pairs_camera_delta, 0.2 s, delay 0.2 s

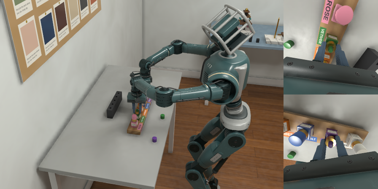R 22 -16 2118, 1 84 54, -23 -52 82, 27. L -28 101 1933, 1 85 53, -99 -7 13, 27. Base. Camera 1208, 0 -84 -54

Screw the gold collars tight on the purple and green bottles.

R: position x=+0 y=+0 z=-1 rotation rx=+0.4 ry=+45.9 rz=+28.9 grip=-26 | L: position x=+0 y=+0 z=+0 rotation rx=+0.6 ry=+45.8 rz=+29.2 grip=-26 | base forward=+0 left=+0 turn_left=+0.0
